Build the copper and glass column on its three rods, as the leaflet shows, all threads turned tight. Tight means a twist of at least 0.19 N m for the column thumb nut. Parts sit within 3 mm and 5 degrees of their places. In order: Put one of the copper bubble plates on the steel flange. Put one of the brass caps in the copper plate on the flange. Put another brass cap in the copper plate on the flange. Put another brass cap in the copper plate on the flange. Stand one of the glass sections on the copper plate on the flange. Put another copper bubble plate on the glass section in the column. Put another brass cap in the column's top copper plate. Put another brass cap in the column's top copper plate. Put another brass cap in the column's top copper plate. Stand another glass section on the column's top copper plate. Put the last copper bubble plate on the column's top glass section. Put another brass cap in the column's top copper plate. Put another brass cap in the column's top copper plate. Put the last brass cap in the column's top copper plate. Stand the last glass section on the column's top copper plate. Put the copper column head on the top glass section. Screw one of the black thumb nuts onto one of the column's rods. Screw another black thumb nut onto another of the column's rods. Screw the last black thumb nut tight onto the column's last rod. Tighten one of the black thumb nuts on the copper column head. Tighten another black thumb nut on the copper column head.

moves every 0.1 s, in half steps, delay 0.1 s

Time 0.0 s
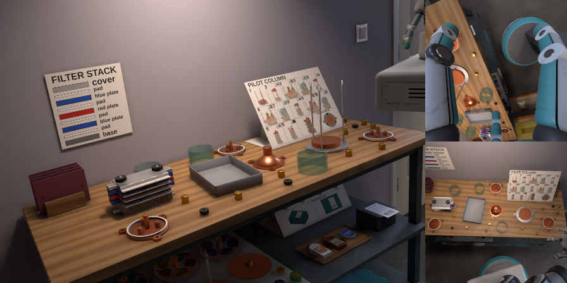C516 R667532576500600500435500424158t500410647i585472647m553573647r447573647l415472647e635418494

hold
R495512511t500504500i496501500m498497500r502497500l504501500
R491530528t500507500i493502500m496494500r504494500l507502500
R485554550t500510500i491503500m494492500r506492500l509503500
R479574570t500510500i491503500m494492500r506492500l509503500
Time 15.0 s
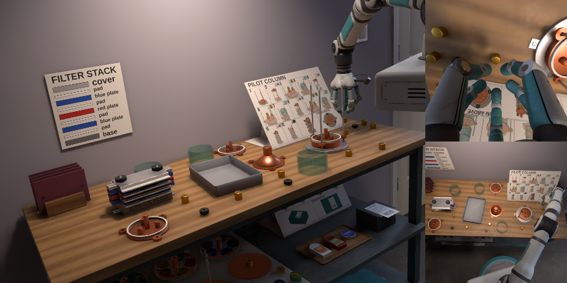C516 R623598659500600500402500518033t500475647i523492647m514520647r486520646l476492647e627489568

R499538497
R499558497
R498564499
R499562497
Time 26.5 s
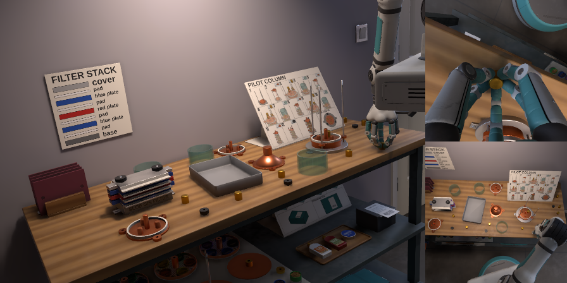C516 R638621602500600500400500496016t500484645i516495645m509513645r491513645l485495645e635465560

R499472497t500518489i475508482m485479484r516479483l525509482
R496444500502502501500t500517490i476508483m486480485r515480484l525509483
R488416504502500501500l524508483
R477400506500498500500t500516490i477507484m487481485r514481485l523508484
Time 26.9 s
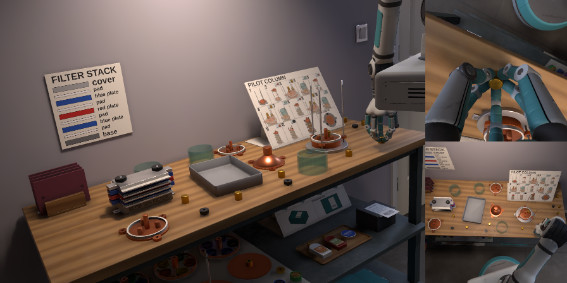C516 R637613602500600500400500497016t500484645i515495645m509513645r491513645l485495645e635461558

R465392513500494500500t500516491i477507485l523508485
R455394518500492500500m487481486
R448394521497492501500t500515491i478507485r514482486l522507485
R448394521497492501500i478507486m488482487r513482487
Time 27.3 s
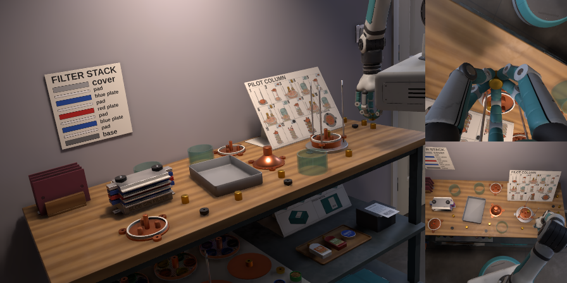C516 R629590606500600501400500492016t500484645i515495645m509513645r491513645l485495645e631446547

R448394521500492500500i479507486m488483487r513483487l521507486
R445394522500492500500t500514492i480506487l520507487
R442394524500490500500m488483488r512484488
R434400529499490502500m489484488
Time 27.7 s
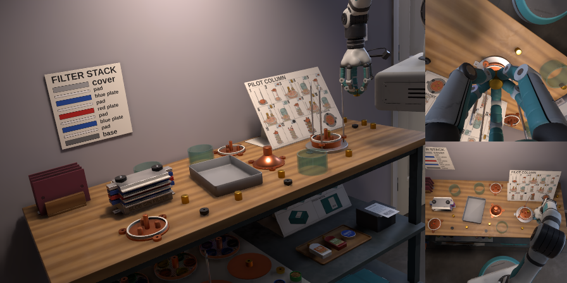C516 R617568611500600500401500486016t500484645i515495645m509513645r491513645l485495645e625437537

R421420534499488502500
R415444536500486500500
R436484525500490500500
R464512515
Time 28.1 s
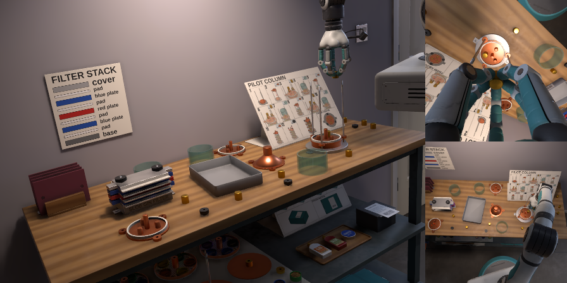C516 R600553618501600500403501477016t500484645i515495645m509513645r491513645l485495645e620435534

R488516504501498503500i481506488m489484489l519507488
R498506499
hold
R501498498500500500500
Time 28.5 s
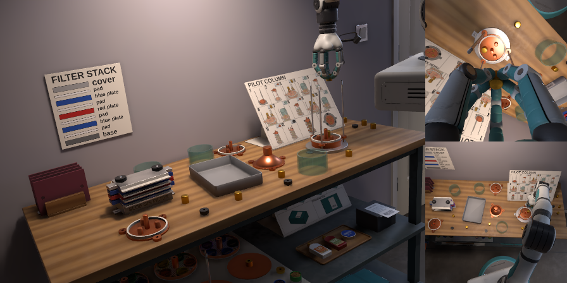C516 R598555619500600500403500476016t500484645i515495645m509513645r491513645l485495645e618437536

Rt500513492r511485489l519506488
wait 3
R502498497
Rt500514492m489483488r512484488l520507487
hold
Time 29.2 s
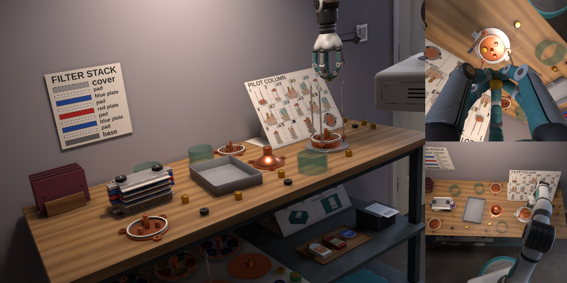C516 R598555619500600500403500476016t500484645i515495645m509513645r491513645l485495645e618437536

hold
R501522498
R501548498
R501570498
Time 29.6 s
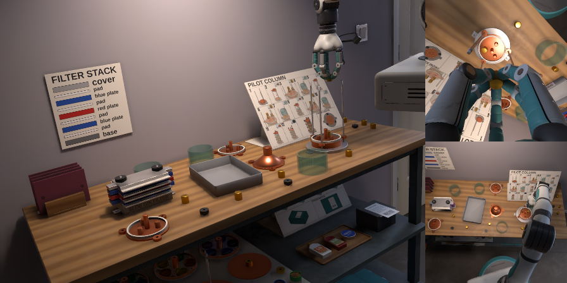C516 R598557619500600500403500476016t500484645i515495645m509513645r491513645l485495645e617438537

R501582498
R502592497
R502592497
R501592498
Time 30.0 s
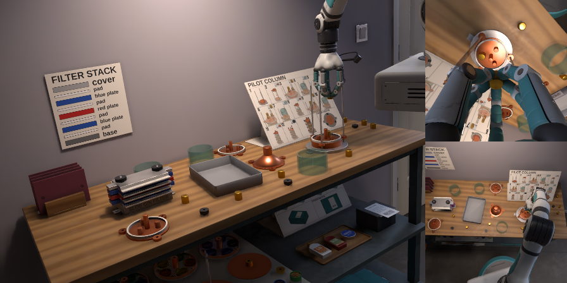C516 R598575619500600500403500476016t500484645i515495645m509513645r491513645l485495645e616445545

R501592498
R501588498
R501582498
R502568497
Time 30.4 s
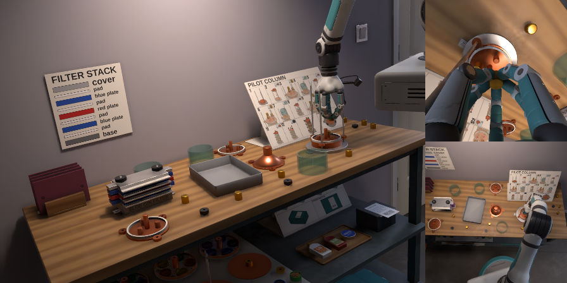C516 R598595620500600499403500476016t500484645i515495645m509513645r491513645l485495645e614457553

R502554497
R499540497
R499532497
R501524498
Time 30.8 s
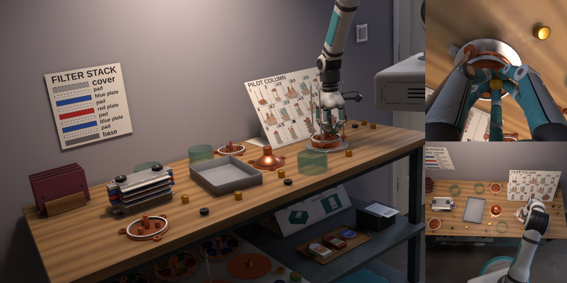C516 R598608619500600500403500476016t500484645i515495645m509513645r491513645l485495645e613465558

R501522498
R501512498
hold
Rm488484488r511484489l519506488
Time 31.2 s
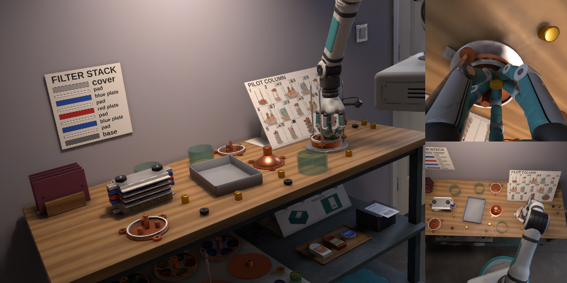C516 R598613620500600500403500476016t500484645i515495645m510513645r491513645l485495645e612468560

hold
Rt500510494i485505491m490487491r509488492l515505491
Rt500504498i495502497m497495497r503496497l505502497
Rt500499500i501500500m501500500r500500499l499500500
Rr500501500
Rt500499500m501500500
R499500497t500499500i500499500m500500499r500501500l499500500
R501496498t500497500i502499500m501502500r498502500l497499500
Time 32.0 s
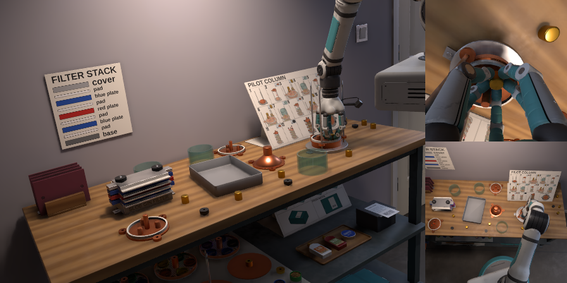C516 R598613620500600500403500476020t500482646i517495646m511515646r490515646l484495645e612469560

R501492498t500496499i503499499m501503499r497503499l495499500
R501484498t500498500r498502500
R501464498m501501500l496499501
R501442498t500499501i502499501m501501501
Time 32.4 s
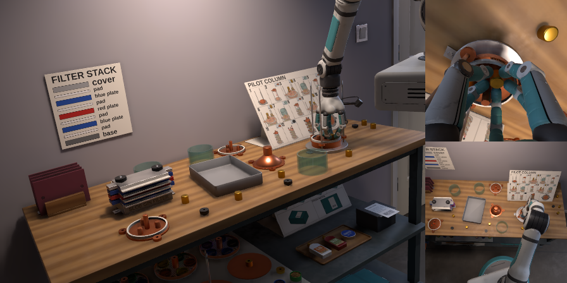C516 R598611620500600500403500476026t500479645i520494645m512517645r488517645l480494645e612467559

R501412498t500498501m501501501r499501501
R499390497
R499376497
R499372497
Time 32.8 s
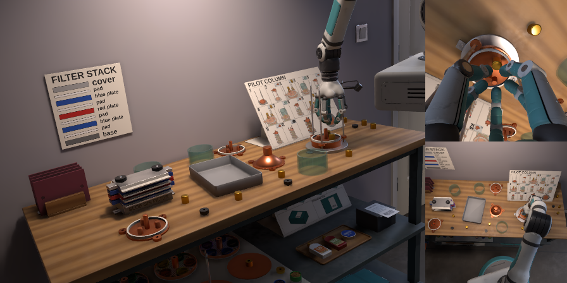C516 R598594620500600500403500476029t500477646i521493646m513518646r487518646l479494646e614456553

R501372498i501500500
R499374494m501501500
R483382482501508498500m501501501l499499501
R463398462501516498500
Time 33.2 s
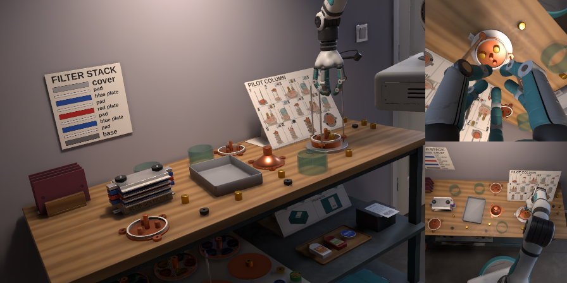C516 R598567619500600500403500476029t500477646i522493646m513518646r487518646l479493646e616441541

R437436435503524499500t500499500r499501500
R419474419504532500500
R410498411504536500500
R409506408506536502500
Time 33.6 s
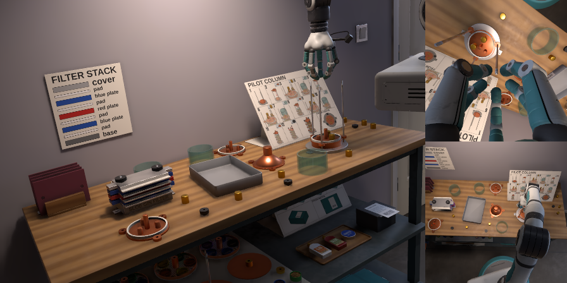C516 R585553607501600503400501493031t500476646i522493646m514519647r486519646l478493647e614431527

R411516409506536502500
R415524411506538502500
R415534414505536503500
R417540415505534503500
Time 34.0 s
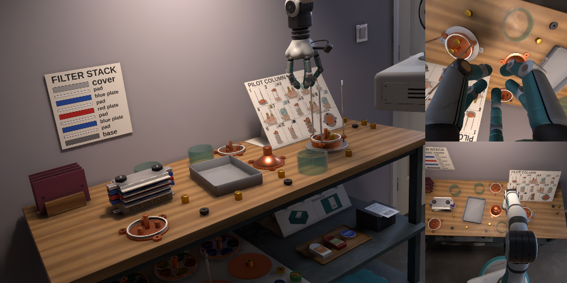C516 R566556588502600508402500520031t500476646i522493646m514519647r486519646l478493647e607428518

R418546416505534503500
R418550416507536504500
R418552416507534504500
R420550417506534506500
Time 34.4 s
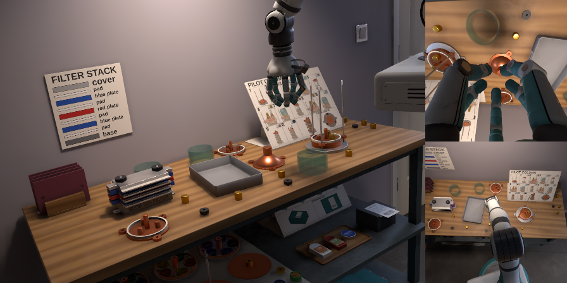C516 R547566570503599512411497545032t500476646i522493646m514519647r486519646l478493647e597430514

R420550417506534506500
R420550417506534506500
R419550419506534506500
R419550419506534506500
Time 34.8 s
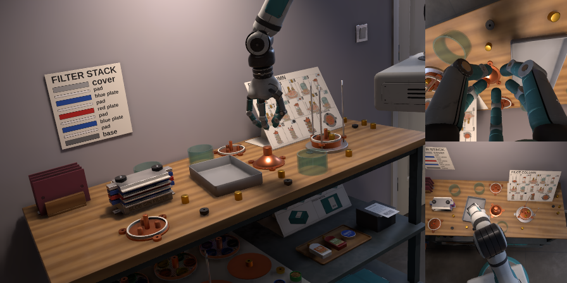C516 R529577552504599517424492565032t500476646i522493646m514519647r486519646l478493647e583436509

R421550420506534506500
R421550420506534509500
R426548423506532509500
R435546432506528506500
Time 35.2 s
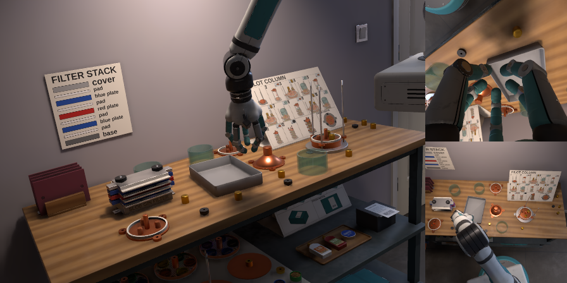C516 R511589535504598521444486581032t500476646i522493646m514519647r486519646l478493647e568447502

R457542453502518504500
R479536477501508503500
R496520495
R503506499
